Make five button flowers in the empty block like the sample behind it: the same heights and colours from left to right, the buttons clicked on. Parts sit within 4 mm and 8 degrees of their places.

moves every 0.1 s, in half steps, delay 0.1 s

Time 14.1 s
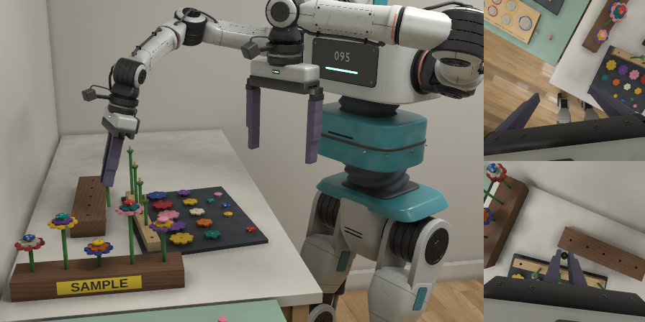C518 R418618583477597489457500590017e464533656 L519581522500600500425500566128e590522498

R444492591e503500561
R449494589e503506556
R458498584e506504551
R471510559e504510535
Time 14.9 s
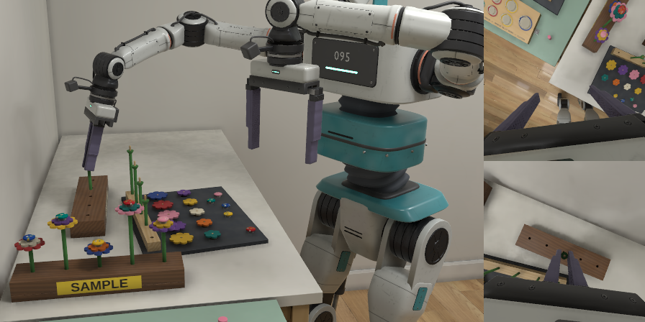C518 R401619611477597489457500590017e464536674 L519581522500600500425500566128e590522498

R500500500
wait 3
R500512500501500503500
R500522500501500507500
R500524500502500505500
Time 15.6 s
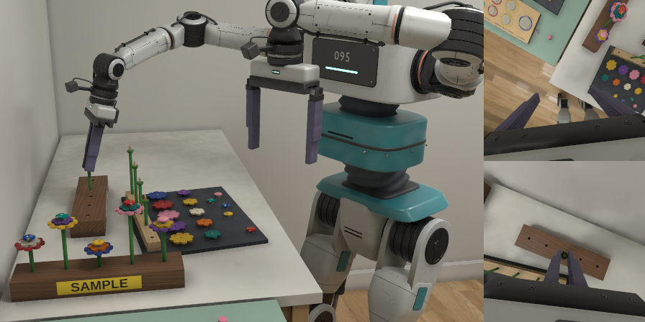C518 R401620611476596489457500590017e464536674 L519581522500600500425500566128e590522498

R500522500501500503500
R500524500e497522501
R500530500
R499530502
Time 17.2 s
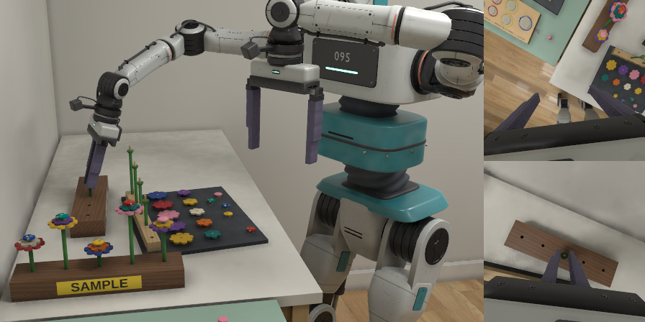C518 R401631611473596490457497590032e463541674 L519581522500600500425500566128e590522498

hold
R500490500
R500474500
R505458494
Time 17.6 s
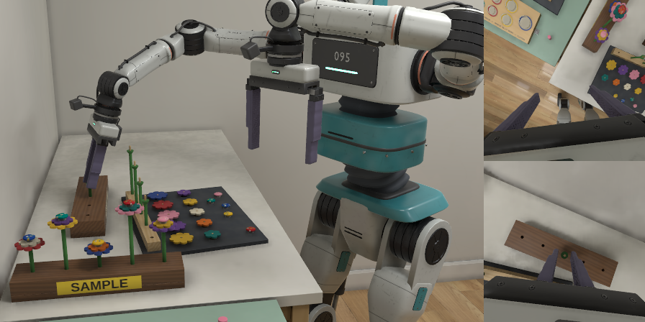C518 R401630611473596490457497590032e463541674 L519581522500600500425500566128e590522498

R516448485
R536450468501500498503
R561464448e501474487
R575476435499500497504e501472478
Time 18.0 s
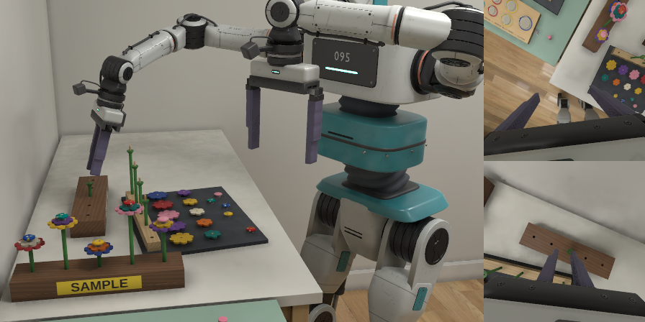C518 R407619606474596490457498590032e464537675 L519581523500600500425500566128e590522498

R579480432
R581480433
R580480435499500497500
R579478432499498497503e502476457
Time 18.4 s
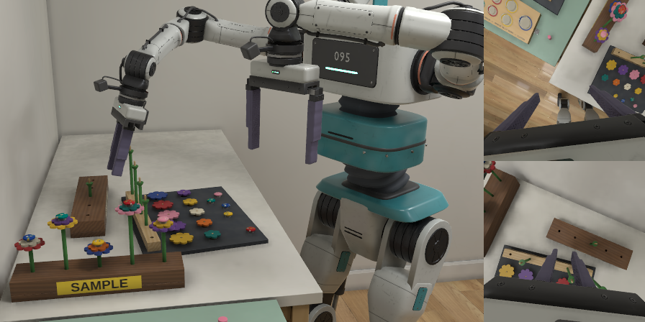C518 R424615592474596490457498590036e464532669 L519581522500600500425500566128e590522498

R579478432499498497500
R575486435499500497500
R570502442
R553516456499500497500
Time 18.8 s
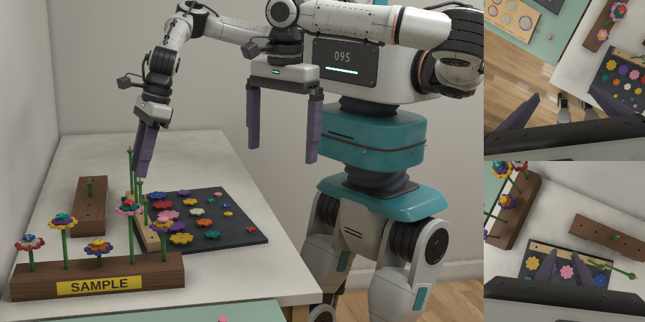C518 R441611577476596489457499590039e465528659 L519581522500600500425500566128e590522498

R529528476
R509526491e499506487
R501514498
R500504500
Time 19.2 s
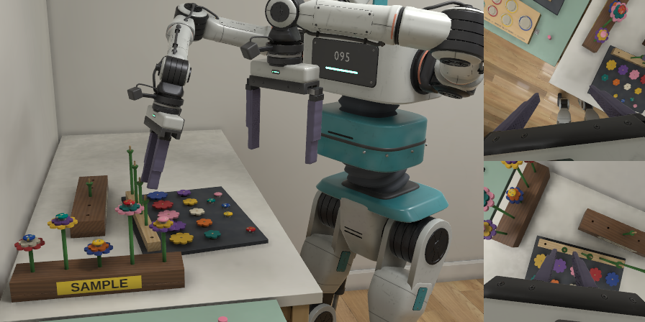C518 R446616573477597489457500590039e465529652 L519581523500600500425500566128e590522498

hold
hold
hold
R497510501500500500497
R494524499500500500494
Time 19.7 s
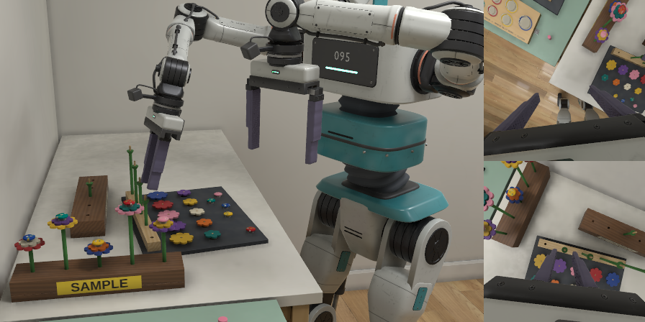C518 R446616573477597489457500590039e465529652 L519581522500600500425500566128e590522498

R490536498
R489540495500500500496
R492536494
R493528497
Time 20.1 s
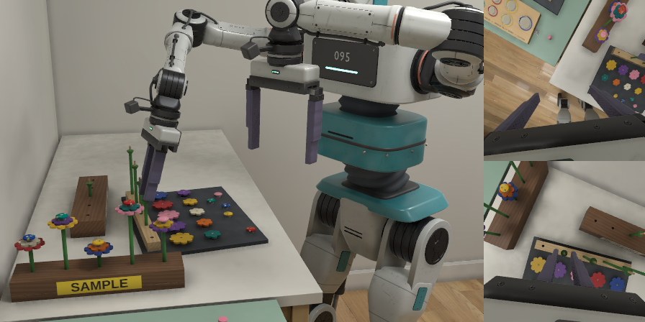C518 R444624572477597489457500590032e464533651 L519581522500600500425500566128e590522498

R496514498
hold
R500500500
R500500500500500500478
hold
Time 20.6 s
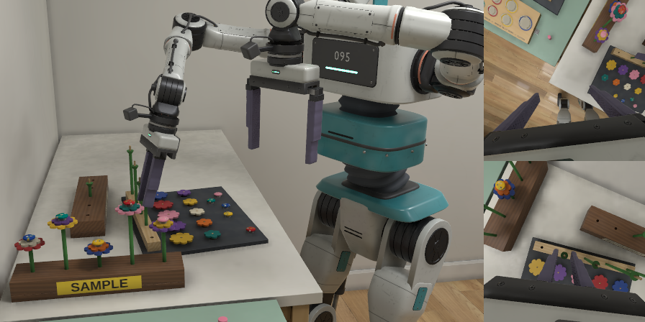C518 R444627572477597489457500590032e464535650 L519581522500600500425500566128e590522498

hold
hold
hold
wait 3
R500482500
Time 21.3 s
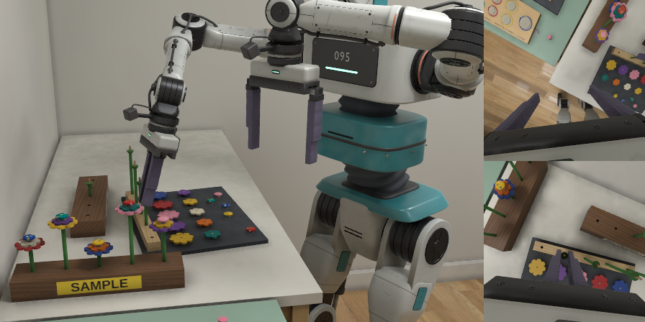C518 R444627572477597489457500590017e464535650 L519581522500600500425500566128e590522498

R500462500e504476506
R496442500
R486432502
R454440510
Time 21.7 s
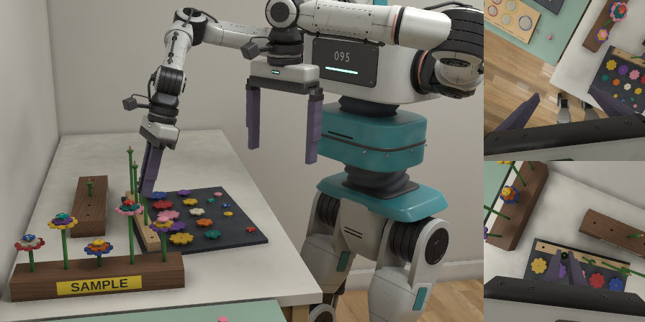C518 R443619572477597488457500590017e464531651 L519581522500600500425500566128e590522498

R421458519
R400480523
R395496523e497514497
R397504524e497518488
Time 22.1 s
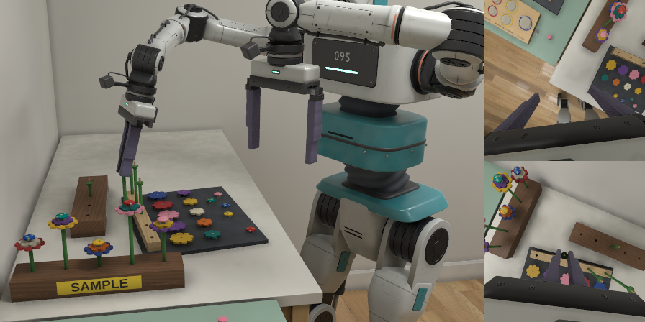C518 R429610575477597489457500590017e464531654 L519581523500600500425500566128e590522498

R405508521e497522481
R432516513
R462522507
R486516502
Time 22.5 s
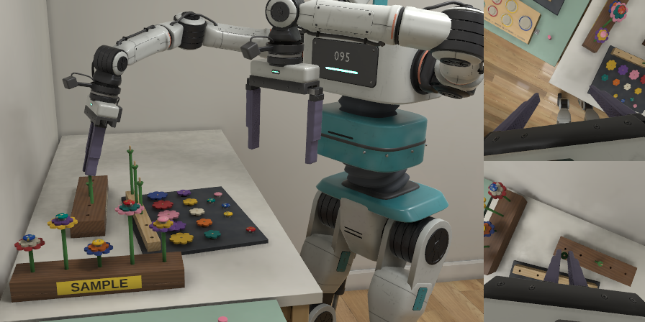C518 R409612580478597489457501590017e464535650 L519581522500600500425500566128e590522498

hold
hold
R500500500
hold
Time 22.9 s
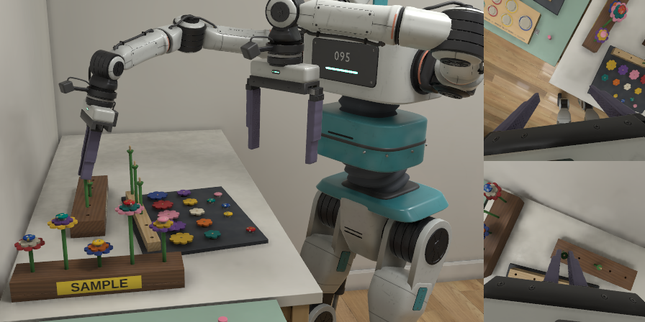C518 R407614580477597489457500590017e464537650 L519581522500600500425500566128e590522498

hold
R500500500
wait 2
R500514500
R500526500
R500528500
R498524499
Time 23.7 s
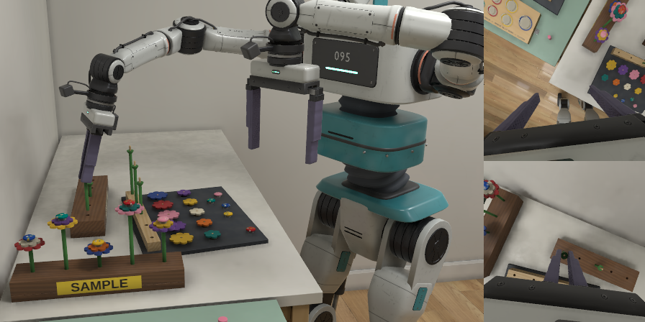C518 R407617580477597489457500590017e463538649 L519581522500600500425500566128e590522498

R500526500
R500528500
R500528500
R500526500
